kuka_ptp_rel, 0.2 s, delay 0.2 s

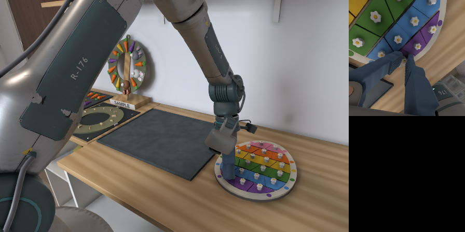R joints -31 40 105 -15 46 -118, 481 216 36, -6 -25 -97, -34 -91 25, 13. Torso joints 150. Base. Camera 226 -283 496, 19 88 -43, 97 -24 -7

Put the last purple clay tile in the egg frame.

PTP_REL {A1 -0.44, A2 2.82, A3 -4.32, A4 0.47, A5 6.14, A6 -0.92}
GRIP(7.8)
